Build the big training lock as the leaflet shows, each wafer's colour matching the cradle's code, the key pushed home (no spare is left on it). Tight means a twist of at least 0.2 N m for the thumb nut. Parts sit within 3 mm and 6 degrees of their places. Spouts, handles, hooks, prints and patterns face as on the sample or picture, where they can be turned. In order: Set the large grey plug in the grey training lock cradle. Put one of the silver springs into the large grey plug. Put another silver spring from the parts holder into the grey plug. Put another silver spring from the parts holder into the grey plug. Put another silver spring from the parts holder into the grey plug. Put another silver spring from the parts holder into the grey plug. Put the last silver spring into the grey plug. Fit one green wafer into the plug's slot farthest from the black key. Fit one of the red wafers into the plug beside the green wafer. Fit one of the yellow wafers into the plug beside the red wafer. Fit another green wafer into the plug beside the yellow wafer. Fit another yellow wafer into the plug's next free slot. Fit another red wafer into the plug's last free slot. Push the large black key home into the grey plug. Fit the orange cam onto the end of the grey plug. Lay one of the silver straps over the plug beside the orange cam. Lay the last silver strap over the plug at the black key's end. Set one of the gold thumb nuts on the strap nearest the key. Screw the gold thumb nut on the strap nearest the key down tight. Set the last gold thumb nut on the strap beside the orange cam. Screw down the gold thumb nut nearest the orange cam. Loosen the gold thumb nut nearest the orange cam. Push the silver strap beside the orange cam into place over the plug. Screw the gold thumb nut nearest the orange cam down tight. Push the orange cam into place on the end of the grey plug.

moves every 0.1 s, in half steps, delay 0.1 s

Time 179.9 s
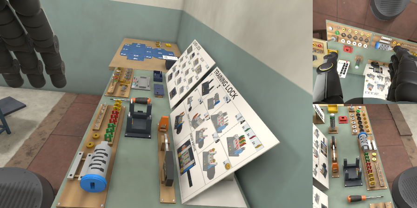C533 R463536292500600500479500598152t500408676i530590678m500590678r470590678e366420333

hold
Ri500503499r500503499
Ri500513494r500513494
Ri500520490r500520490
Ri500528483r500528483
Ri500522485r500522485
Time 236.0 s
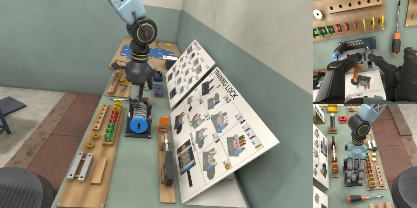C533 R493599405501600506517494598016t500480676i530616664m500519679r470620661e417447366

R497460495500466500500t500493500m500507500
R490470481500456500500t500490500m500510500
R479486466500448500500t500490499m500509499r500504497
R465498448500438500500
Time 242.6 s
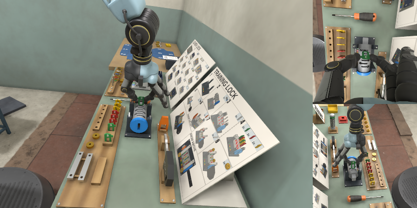C533 R496593400502596528600497503024t500475675i530607671m500522678r470598675e415444364

R500500500
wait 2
R498504501502500499500
R498506501504502498500
R499506498
R500504500502500499500
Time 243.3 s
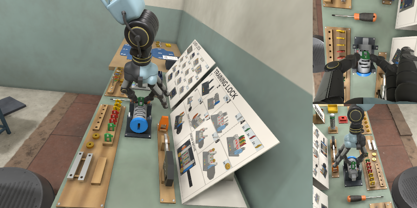C533 R496594400503596529600496502024t500475675i530607671m500522678r470598675e415445362

R499504503
R498504501
hold
R500500500
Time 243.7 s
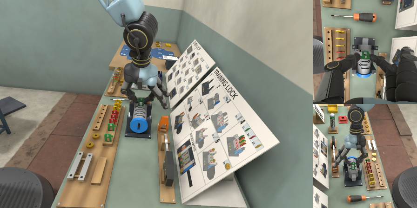C533 R496595400503595530600496503024t500475675i530607671m500522678r470598675e415445362

hold
hold
R499500507487500500500
R499500514475500500500t500508498m500486495r500499500e487496566
R499500523470500498500t500503499m500495498e486498576
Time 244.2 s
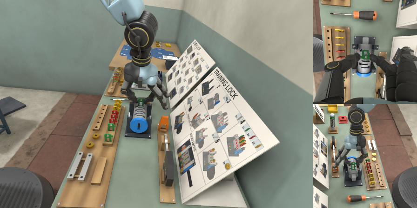C533 R495595402503598522600496503024t500475675i530607671m500522678r470598675e414445369

R500500516471500497500t500499500m500501500r500501500e485502583
R500504513475500500500r500501500e488506575
R499506512481500499500t500499500e493508558
R500508504488500499500t500499500m500501500e498506535
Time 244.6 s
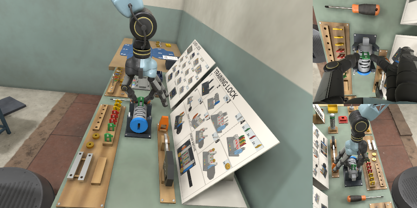C533 R495596404504600504600496504028t500473676i530607671m500524678r470599675e412446383

R501508502t500497500m500503500e501506515
Rt500496500m500504500
Ri500502499r500503498
Rt500499500i500508494r500514492
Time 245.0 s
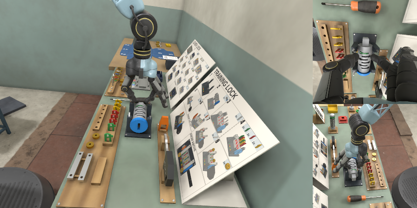C533 R496598404504600502600496504034t500470676i530608671m500528678r470599675e412447385

R499500498t500499500i500507495r500520487
Ri500513490r500518487
Rr500511491
R500494500500498500500i500506495r500509492
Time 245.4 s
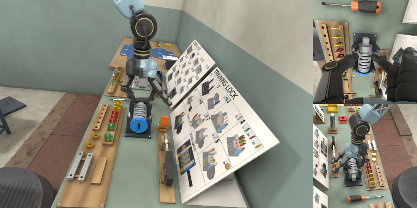C533 R495598404504600502600496504036t500469676i530618663m500528678r470616664e412447385

R500484500500496500500i500505496r500508494
R500476500500484500500t500498500i500505496m500502500r500507494
R500472500500466500500i500505496
R497474499500446500500i500504496
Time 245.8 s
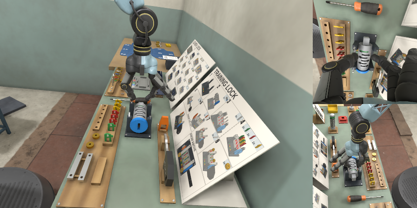C533 R496592404504600503597496523039t500468676i530623659m500530678r470625657e411444383

R494478497500426500500
R487486498500416500500i500503497
R480500497500414500500
R475510495500414500500
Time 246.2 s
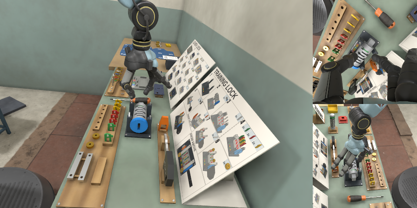C533 R493590404502600504571495570040t500467676i530622660m500530678r470625657e411442373

R472516494500416500500
R469518494500416500500i500504496
R469520496498414501500
R469520496500414500500
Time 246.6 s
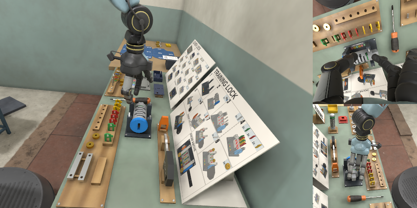C533 R486594403499600504513496599040t500467676i530622659m500530678r470625657e413443364

R470518495500414500500
R469518494500414500500i500503498
R469518496500414500500
R469520496500414500500
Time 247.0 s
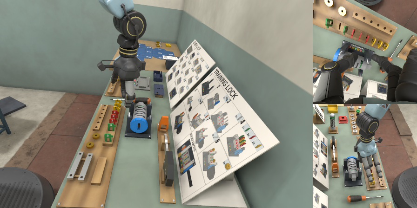C533 R479598402497600503449496586040t500467676i530623658m500530678r470625657e415444356

R470518495500416500500
R470518495500416500500
R470520495500414500500
R476522497500420500500
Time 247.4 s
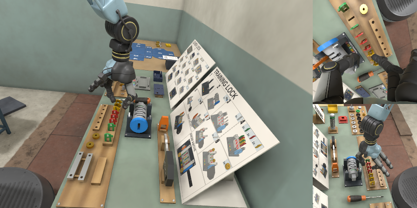C533 R473602401496600501407496537040t500467676i530625657m500530678r470625657e417447349

R487522498500430500500
R495522498500450500500
R497524499500472500500
R499516503500488500500
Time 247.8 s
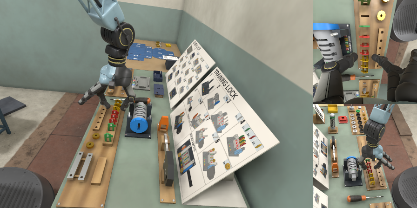C533 R471607401496600500400496498040t500467676i530625657m500530678r470625657e421451345

R499508503
hold
hold
hold
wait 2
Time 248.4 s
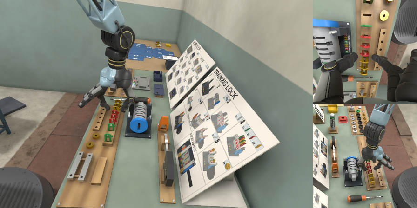C533 R471608401496600500400496497040t500467676i530625657m500530678r470625657e421452346

hold
R499508498
R499518498
R500522500
R502518499t500502500m500498500
R501512497t500505500m500495500
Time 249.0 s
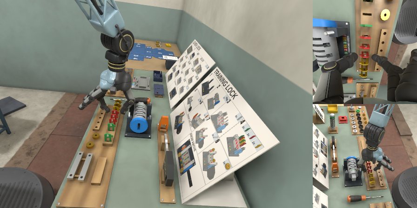C533 R471612401496600500400496497040t500467676i530625657m500530678r470625657e424454346

Rm500495500
R498502501t500505500m500495500
Rt500505500m500495500
R500500500t500505500m500495500
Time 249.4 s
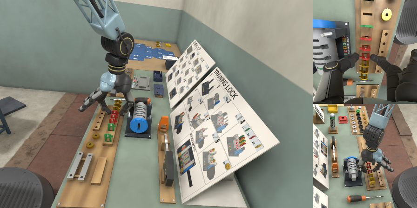C533 R471613401496600500400496497029t500473676i530625657m500525678r470625657e424454347

Rt500502500m500496499
Rt500505498i500495504m500490496r500497503
Rt500509496i500493506m500483493r500493506
R500496500t500510496i500492506m500485494r500491508
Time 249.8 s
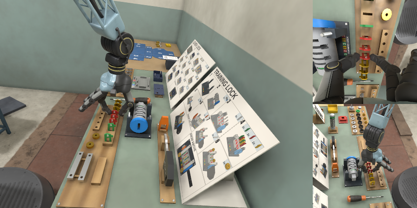C533 R471613401496600500400496497025t500474676i530622659m500522678r470624658e424454346

R500482500i500492506m500485494r500492506
R500466500t500510497i500492506r500492506
R500464500i500492505r500492506
R500468500498500501500i500492505r500492505
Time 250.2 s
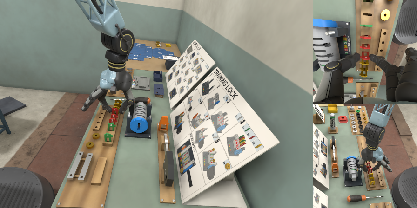C533 R471608401497600500400497497024t500475675i530613666m500522677r470613666e421451345

R506464503492500502500i500492505m500485495r500493505
R519458506487500500500i500492505r500496502
R541462510484500500500i500492505r500496502
R566468513481498499500i500491504r500501499
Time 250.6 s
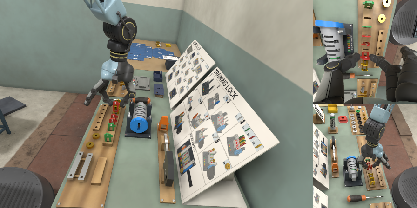C533 R474600402496600493400496497024t500475675i530603672m500522677r470605672e419449350

R581472516479498500500
R584470517477500499500
R571474514481500499500
R554482512485500497500
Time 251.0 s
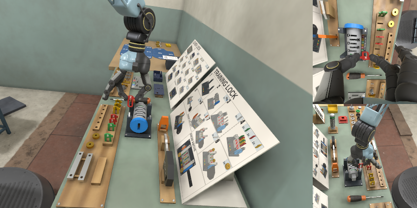C533 R491594404496598478400496497024t500475675i530595676m500522677r470603673e426455359

R532496505490500498500
R515506503495500498500
R504510500
hold
